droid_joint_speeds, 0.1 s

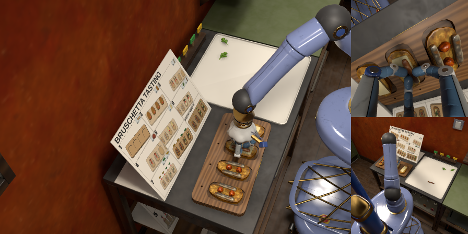R joints -32 37 8 103 -7 41 8, 428 290 44, 0 0 -100, 80 60 0, 11, tips 0 -13 131, 13 7 132, -11 4 131. Torso joints 505. Base. Camera 186 1116 1309, 31 -54 -78, -90 -43 -7

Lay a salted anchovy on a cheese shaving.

[0.00, 0.00, 0.00, 0.00, 0.00, 0.00, 0.00, 1.00, 0.000, 0.000, 0.000, 0.000, 0.000, 0.000, 0.000, 0.000, 0.000, 0.000, 0.000, 0.000, 0.00]
